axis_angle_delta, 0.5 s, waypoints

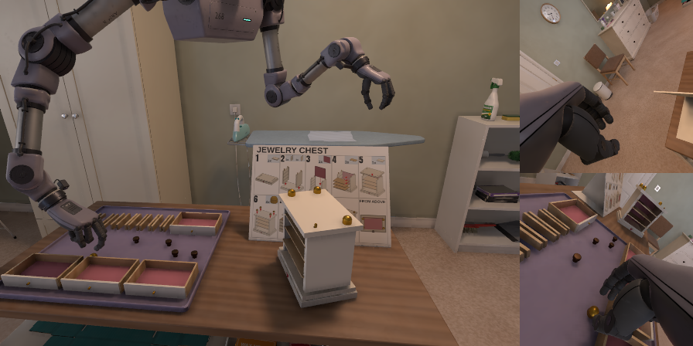R -20 -508 875, 0 0 -100, 84 54 0, 32, tips 15 23 124, 23 70 125, 5 71 125, -11 40 66, -27 37 59. L 447 300 1191, 11 6 -99, -99 8 -10, 25, tips 15 -27 124, 22 -67 125, 5 -66 125, -13 -67 122, -32 -68 110. Base. Camera 785 -741 1329, -60 72 -35, 77 63 -2

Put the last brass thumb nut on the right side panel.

right position: 0.1 -0.1 -3.4; gripper: 3.2; thumb: 0.0 0.0 0.0; index: 0.0 0.0 0.0; middle: 0.0 -0.1 0.0; ring: 0.0 0.0 0.0; little: 0.0 0.1 0.0
left position: 0.0 0.0 0.0; gripper: 2.6; thumb: 0.0 0.0 0.0; index: 0.0 0.0 0.1; middle: 0.0 0.0 0.0; ring: 0.0 0.0 0.0; little: 0.0 0.0 0.0
base: 0.0 0.0 0.0
